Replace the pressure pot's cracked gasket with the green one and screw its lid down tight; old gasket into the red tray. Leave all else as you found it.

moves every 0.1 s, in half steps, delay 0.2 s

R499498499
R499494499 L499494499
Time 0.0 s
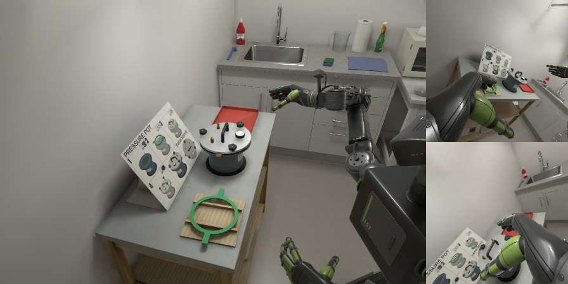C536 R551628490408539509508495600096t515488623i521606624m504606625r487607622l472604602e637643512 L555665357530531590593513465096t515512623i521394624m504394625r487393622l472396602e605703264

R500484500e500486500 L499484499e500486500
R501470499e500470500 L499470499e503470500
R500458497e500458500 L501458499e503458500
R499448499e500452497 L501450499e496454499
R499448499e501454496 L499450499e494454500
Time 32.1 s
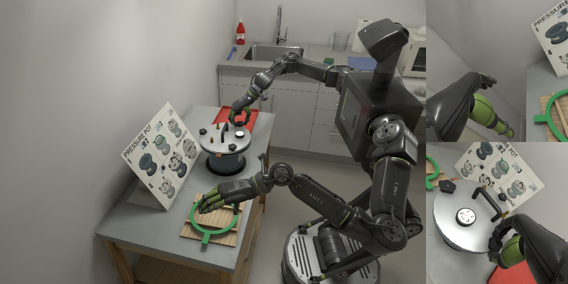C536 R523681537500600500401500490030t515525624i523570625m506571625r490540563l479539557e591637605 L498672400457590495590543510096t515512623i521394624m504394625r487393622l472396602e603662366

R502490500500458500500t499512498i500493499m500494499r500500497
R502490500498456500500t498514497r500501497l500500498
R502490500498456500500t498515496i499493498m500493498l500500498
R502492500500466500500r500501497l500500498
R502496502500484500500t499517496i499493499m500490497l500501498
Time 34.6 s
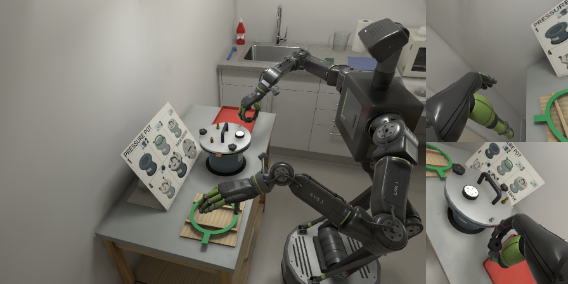C536 R536687549500600500401500488028t514525624i524567625m506570626r489543556l478542551e606641614 L498671400457590495590543510096t515512623i521394624m504394625r487393622l472396602e603662367

R504594499502544500500t500514497e464544475
R504592499500540500500t501516496e468548474
R504578501500526500500t501517495i499494498m500489496e477538478
R502558502500512500500
R502536500t501514497i499495499m500491497
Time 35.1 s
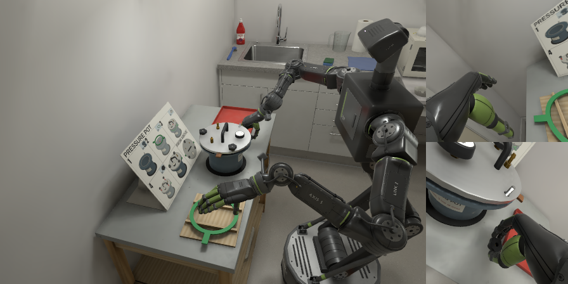C536 R536711549500600500403500524028t514525624i523567625m506570626r489543556l478542551e599650609 L497672400457590495590543510096t515512623i521394624m504394625r487393622l472396602e603662367

R502520502t500512497i500497499m500492497
R502508502
Rt500514497i500496499m500492498
Rt501516496i499495499m500491498
Rt501518496
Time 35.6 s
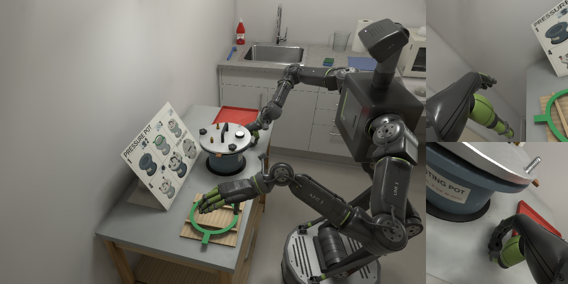C536 R536720549500600500404500529028t514525624i524566625m506570625r489543556l478542551e598654607 L498671400457590495589543510096t515512623i521394624m504394625r487393622l472396602e603662366

Rt501513497i499496499m500493498
R504504501t500505499i500499499m500498499
R502502502t500499500i500501500m500501500
Rt500497500i500503500m500503500
R502500502t500495500i500505500m500505500
R504498501t500490500i500512500m500511500r500499504l501498503
Rt501492500m500507500r500499503l501497504
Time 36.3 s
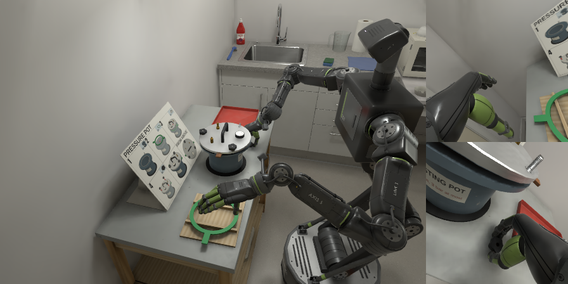C536 R536721549500600500404500529032t514523624i524568625m506572625r489543556l478542551e597654607 L497672400457590495590543510096t515512623i521394624m504394625r487393622l472396602e603662367

Ri500507501r501498507l500499504
Rr500499504l500499503
Rm500499500
R500496500r500500502l501500502
Rr500500502l501500502
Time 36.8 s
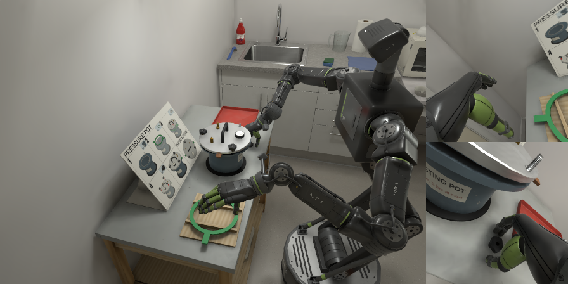C536 R536721549500600500404500529050t515514624i524579626m506580625r490541562l478540556e598654607 L497672400457590495590543510096t515512623i521394624m504394625r487393622l472396602e603662367

Rr500500502
Rr500500502l500500502
Rr500500502l500500502
R502484502t500498500i500503500m500503500
R502456502
R502428500500502500500t500498500
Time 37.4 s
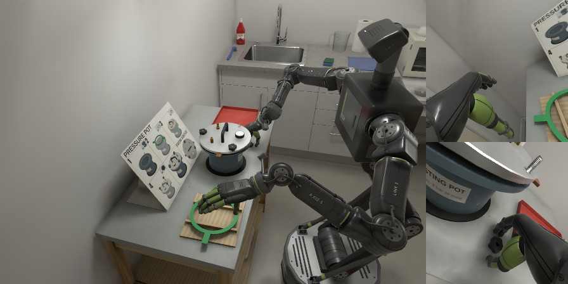C536 R536720549500600500404500529050t515514624i524579626m506579625r490540566l478539559e597654607 L497672400457590495590543510096t515512623i521394624m504394625r487393622l472396602e603662367

R500408500500506500500
R500400500500506500500t500499500e492456502
R500398500500506500500e492452502
R500398502500506500500
R502398500500506500500
